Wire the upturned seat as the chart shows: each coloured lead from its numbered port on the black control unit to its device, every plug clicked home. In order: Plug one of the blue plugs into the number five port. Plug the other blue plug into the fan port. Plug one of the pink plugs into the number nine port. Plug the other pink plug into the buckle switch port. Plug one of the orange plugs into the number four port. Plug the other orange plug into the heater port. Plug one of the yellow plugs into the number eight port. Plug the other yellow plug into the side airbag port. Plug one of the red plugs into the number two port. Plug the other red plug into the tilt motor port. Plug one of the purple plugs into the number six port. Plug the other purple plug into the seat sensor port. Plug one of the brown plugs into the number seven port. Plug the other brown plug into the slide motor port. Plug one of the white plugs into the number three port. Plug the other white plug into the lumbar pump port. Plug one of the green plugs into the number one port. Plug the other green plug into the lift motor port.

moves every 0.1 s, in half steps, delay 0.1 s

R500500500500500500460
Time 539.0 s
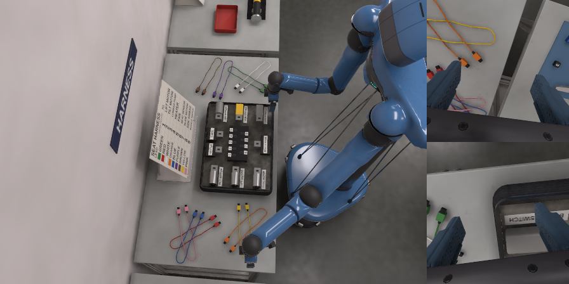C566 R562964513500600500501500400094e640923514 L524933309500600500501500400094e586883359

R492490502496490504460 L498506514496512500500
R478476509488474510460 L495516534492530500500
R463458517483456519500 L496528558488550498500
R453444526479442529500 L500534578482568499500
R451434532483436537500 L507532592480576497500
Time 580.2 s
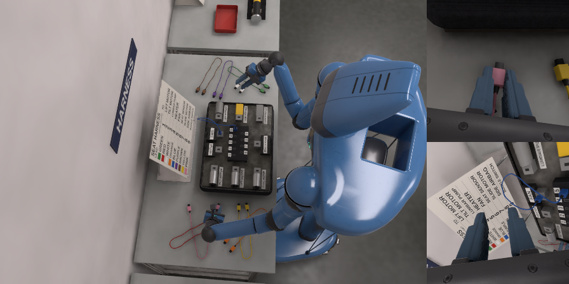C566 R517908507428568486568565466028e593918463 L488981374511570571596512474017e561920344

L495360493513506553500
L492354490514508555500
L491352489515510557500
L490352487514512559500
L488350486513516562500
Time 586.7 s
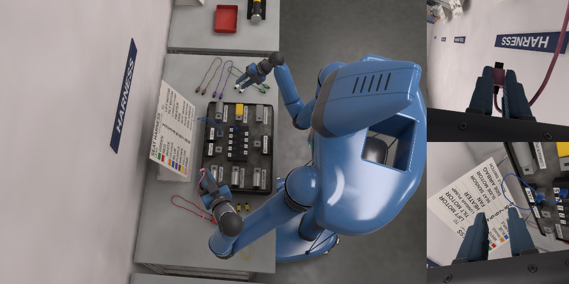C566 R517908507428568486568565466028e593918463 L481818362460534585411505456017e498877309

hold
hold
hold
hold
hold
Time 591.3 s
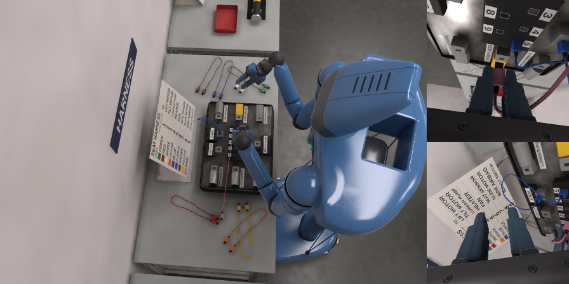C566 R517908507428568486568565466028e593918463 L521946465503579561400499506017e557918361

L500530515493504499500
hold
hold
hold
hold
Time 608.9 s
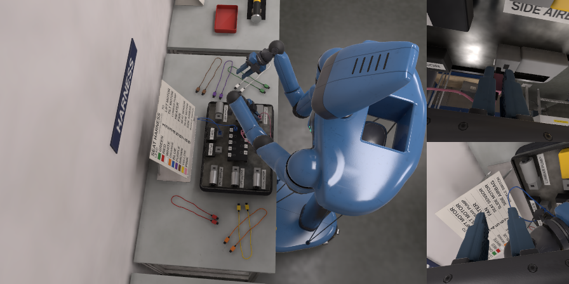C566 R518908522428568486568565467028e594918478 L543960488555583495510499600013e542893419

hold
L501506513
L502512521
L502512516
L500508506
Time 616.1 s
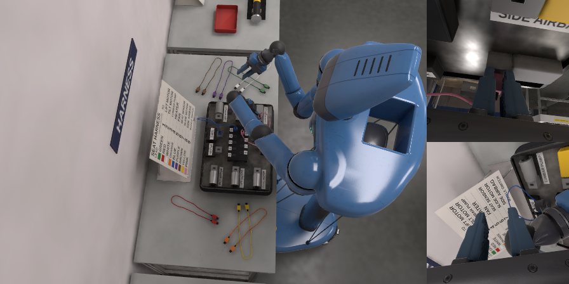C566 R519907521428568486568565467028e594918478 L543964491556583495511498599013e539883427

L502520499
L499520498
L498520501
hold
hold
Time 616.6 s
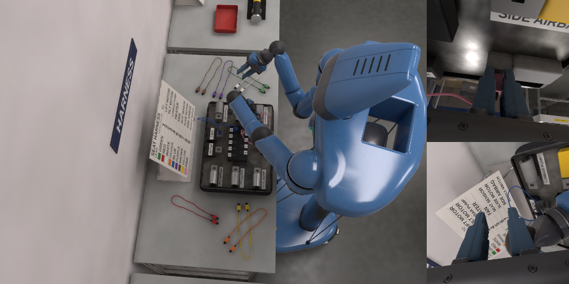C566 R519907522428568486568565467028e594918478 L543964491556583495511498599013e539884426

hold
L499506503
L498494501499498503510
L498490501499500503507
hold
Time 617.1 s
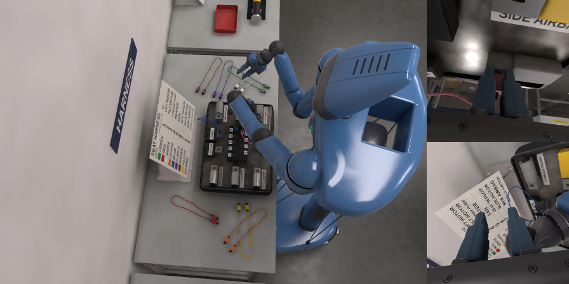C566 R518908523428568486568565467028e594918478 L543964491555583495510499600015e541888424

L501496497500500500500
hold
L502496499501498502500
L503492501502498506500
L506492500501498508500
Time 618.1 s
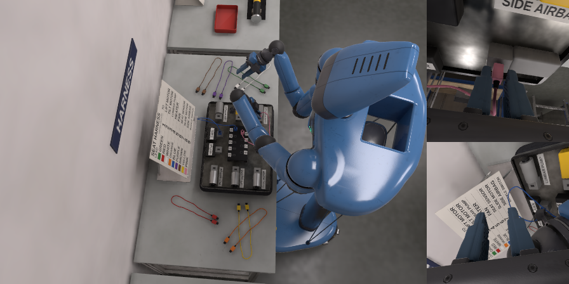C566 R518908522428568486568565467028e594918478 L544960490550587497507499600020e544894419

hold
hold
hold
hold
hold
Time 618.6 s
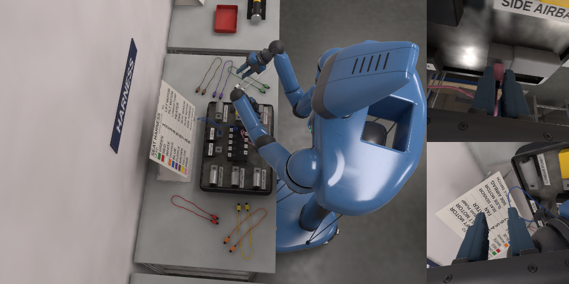C566 R518908522428568486568565467028e594918478 L544960491550587497508499600013e544893420

hold
hold
L497496499502500499500
L497494499504502498500
L497502499
L497512499
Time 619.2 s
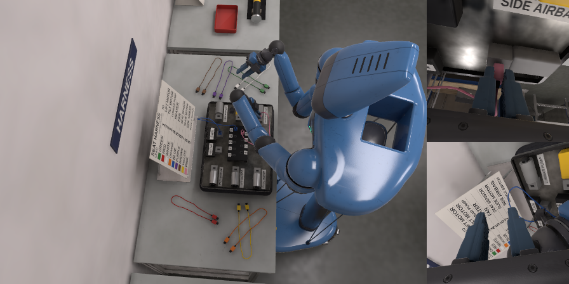C566 R518908522428568486568565467028e594918478 L544960490550586498509497600013e544894419

L497514499
hold
hold
L497502499
L497494499501500502510
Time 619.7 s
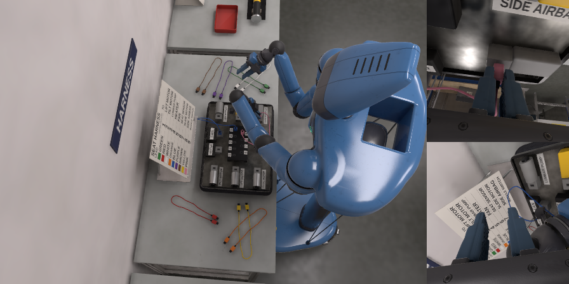C566 R519908522428568486568565467028e594918478 L544961490551586498509497600013e544893419

L497492499501500502507
hold
hold
hold
hold
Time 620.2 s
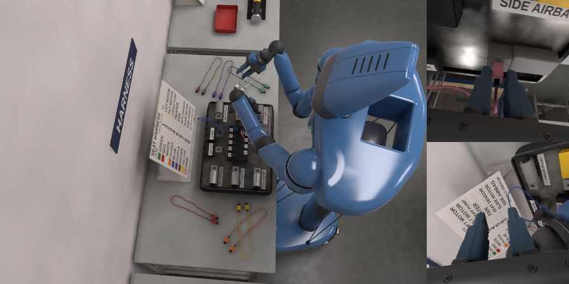C566 R518908522428568486568565467028e594918478 L544960490550586498509497600020e544894419

L501498502
L494486502513500501500
L484468502528500506500
L470434499533500508500
L457404496534498510500
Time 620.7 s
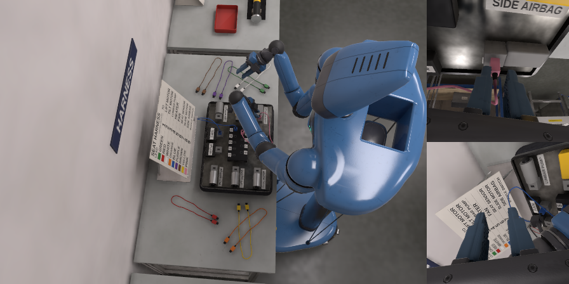C566 R518908523428568486568565467028e594918478 L540951491547587513509480598020e545901410

L452402476528492515500
L453418454521484520500
L465452424516478524500
L477488395508472525516
L484510381499466524500
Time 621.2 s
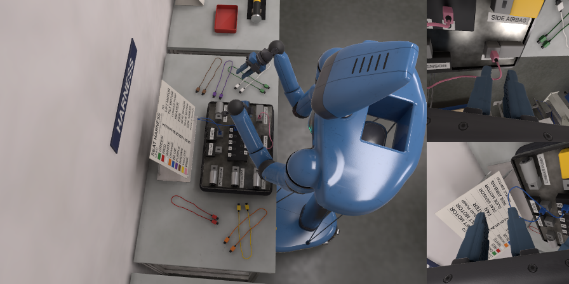C566 R518908523428568486569565467028e594918478 L529934475525590536499463593020e551913390

L488516375493462525500
L488520373488460524500
L486522374485458526500
L486520374482456529500
L485520372480456532500
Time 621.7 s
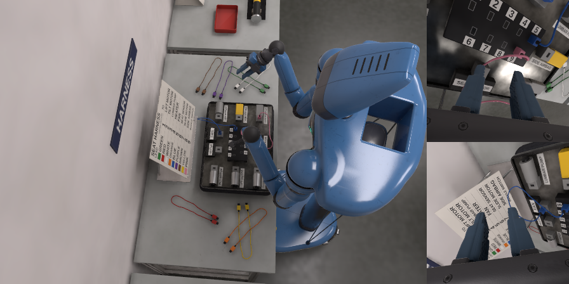C566 R518908522428568486568565467028e594918478 L525939440488595529472469591036e567920362

L484520370479456532500
L485520368475456534500
L486520365471456535500
L486520363467458537500
L485524366462462535500
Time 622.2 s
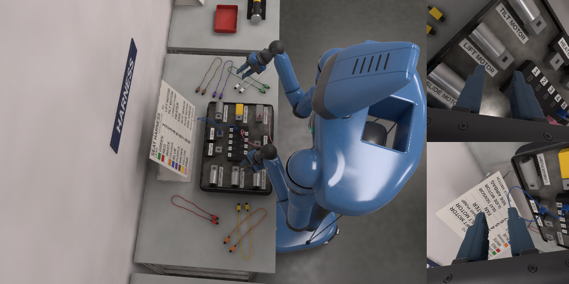C566 R518908522428568486568565467028e594918478 L521944404453588494445476580036e578916337

L486530370460464534500
L486540374457470528500
L487548378456476520500
L490552379459480510500
L491554383463484504500
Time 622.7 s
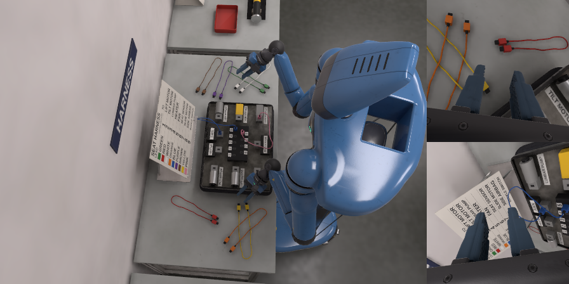C566 R518908522428568486568565467028e594918478 L518955370443566451430491570036e583912326

L490556385470490499500
L491558387475494497500
L491556393481496501500
L491554402486498503500
L496556420490500502500
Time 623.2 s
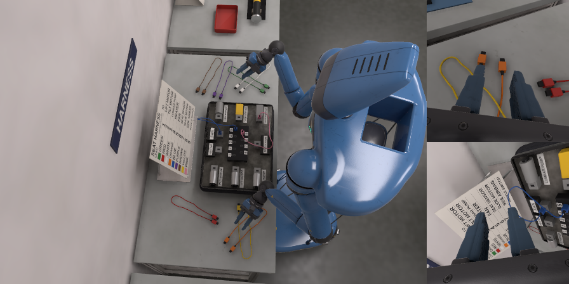C566 R518908522428568486568565467028e594918478 L514970340446553435425505566036e602908331

L499560444494500502500
L499548470
L500522489
hold
hold
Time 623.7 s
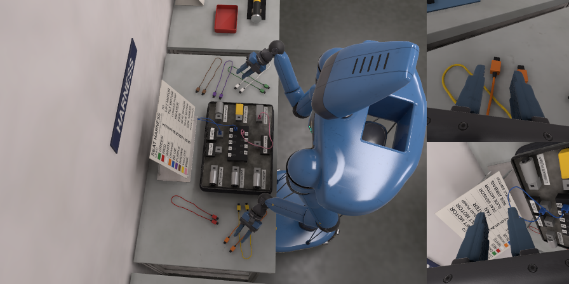C566 R518908522428568486568565467028e594918478 L514979333446551433425506566036e607909340

hold
hold
L488512486501496502497
L476522469502490506500
L472524464503488507500
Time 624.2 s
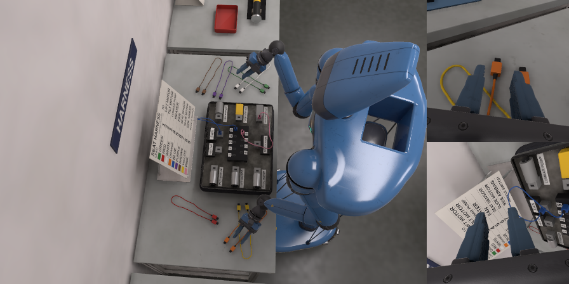C566 R518908522428568486568565467028e594918478 L512982329447551432422504563034e607910346

L474526467503490507500
L481526473503494503500
L488526481
L494522491500500500500
L499514498500500500467
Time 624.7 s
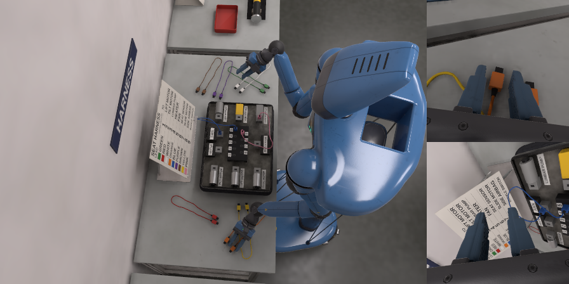C566 R518908522428568486568565467028e594918478 L507989323449550430419501559033e602913356

L500506500
hold
hold
hold
hold
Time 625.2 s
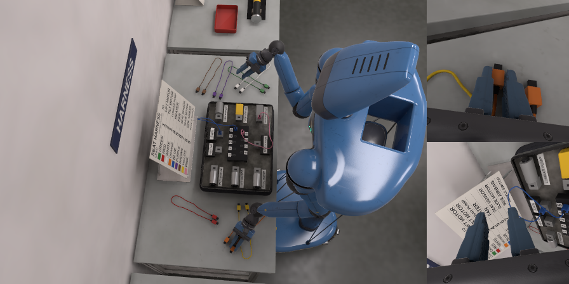C566 R518908522428568486568565467028e594918478 L507990323449550430419500559017e601914356

L500496500501500502500
L501468502500498506500
L501434502502494514500
L493400505515484526500
L483376511530474537500
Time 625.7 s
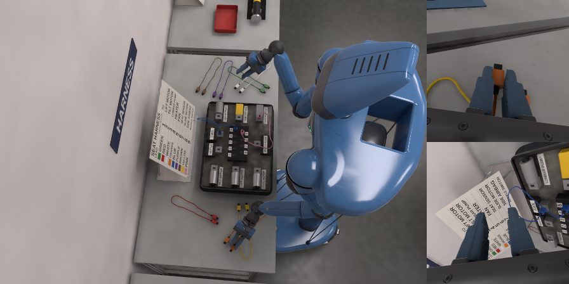C566 R518908522428568486568565467028e594918478 L506977324448548430417488554017e607911354

L476366521544466540500
L469366525553462541500
L463368530559460539500
L458370534557462535500
L456370535540464529500
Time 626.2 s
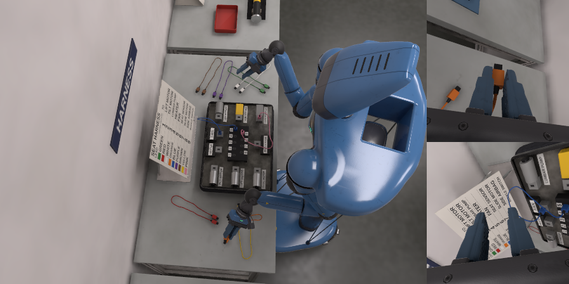C566 R518908522428568486568565467028e594918478 L498940331451562440419441505017e605912354

L456370531520462522500
L459372532506458519500
L460374535497456520500
L458368541492464533500
L456358541485474547500
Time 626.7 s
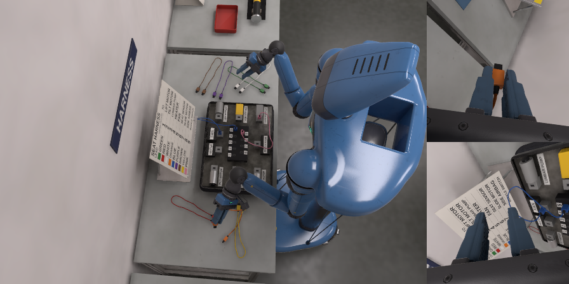C566 R518908522428568486569565467028e594918478 L487904341459555427440424476017e570920359

L459354538489478554500
L464352534499478556500
L468352528507478555500
L469352524514478555500
L473352519521480556500
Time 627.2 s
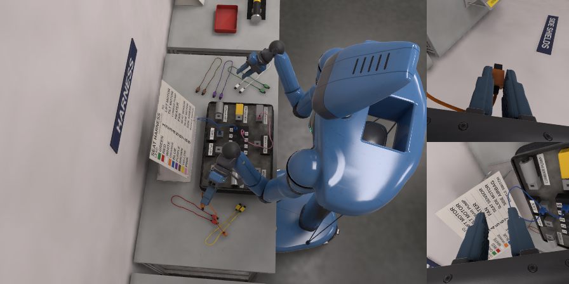C566 R519908522428568486568565467028e594918478 L477864350453534418491406466017e539913377

L472358516525488552500
L434400503525514535500
L395442491519540520500
L384462486516554513500
L392464488513560512500
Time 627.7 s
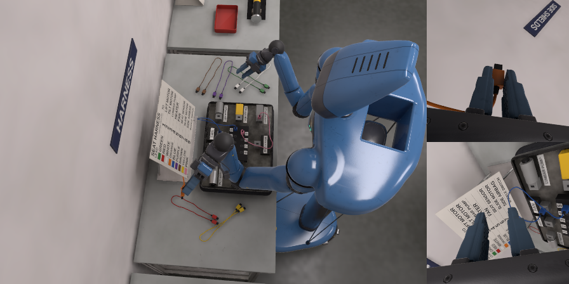C566 R518908523428568486568565467028e594918478 L456840351430535438507417445017e513898381

L410458496509564511500
L428452503507564512500
L454448510503564512500
L475448512499564513500
L499450513496564512500
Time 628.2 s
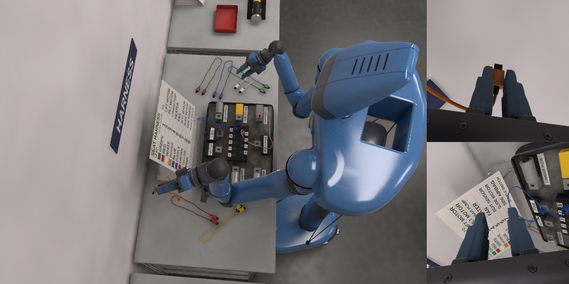C566 R518908522428568486568565467028e594918478 L439827352405528490482419444017e501891358

L520454513495564509500
L544460512492564507500
L565470511490562506500
L586478510486562503500
L603488510485562500500
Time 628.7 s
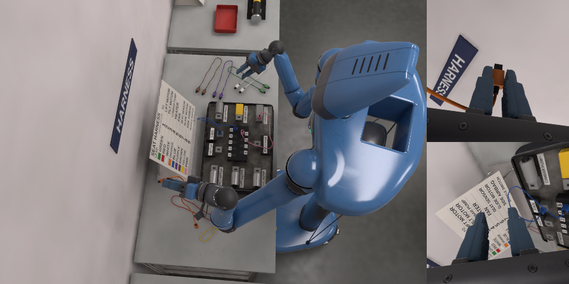C566 R518908522428568486568565467028e594918478 L453818355412524542462413469017e502884329

L604498507487556499500
L588502503490544497500
L556502501495528498500
L522500502497512499500
hold
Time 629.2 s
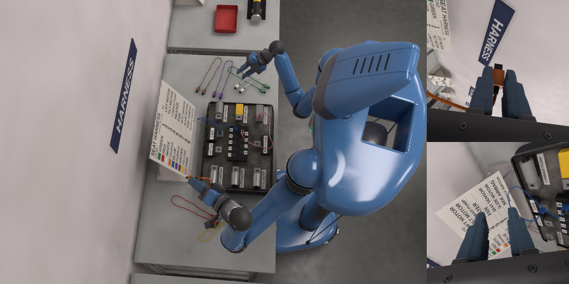C566 R519908522428568486568565467028e594918478 L472818356431529566454412490017e509881314

L498500501
hold
hold
hold
hold
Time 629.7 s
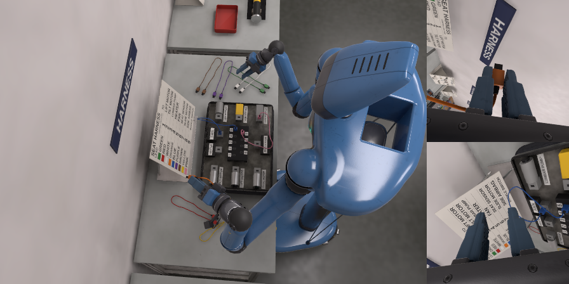C566 R518908522428568486568565467028e594918478 L472818356431529566454412490017e509881314

hold
hold
hold
hold
hold
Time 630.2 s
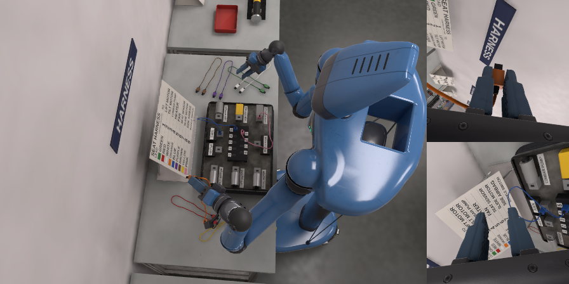C566 R518908522428568486568565467028e594918478 L472818356431529566454412490017e509881314

hold
hold
hold
hold
hold
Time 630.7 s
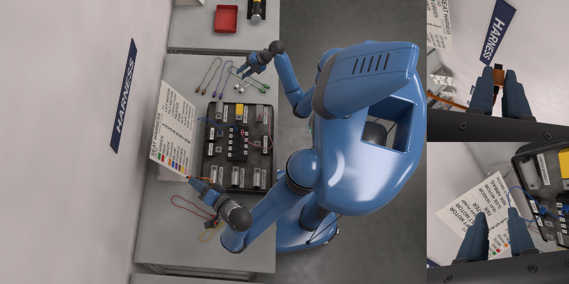C566 R518908522428568486568565467028e594918478 L472818356431529566454412490017e509881314

hold
hold
hold
hold
hold
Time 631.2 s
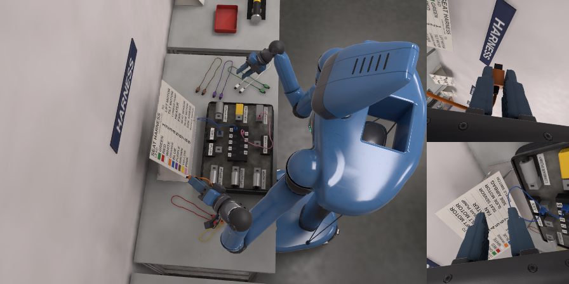C566 R518908522428568486568565467028e594918478 L472818356431529566454412490017e509881314

hold
hold
hold
hold
hold
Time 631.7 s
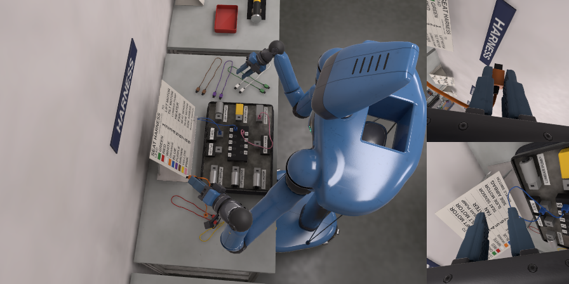C566 R518908522428568486568565467028e594918478 L472818356431529566454412490017e509881314

hold
hold
hold
hold
hold
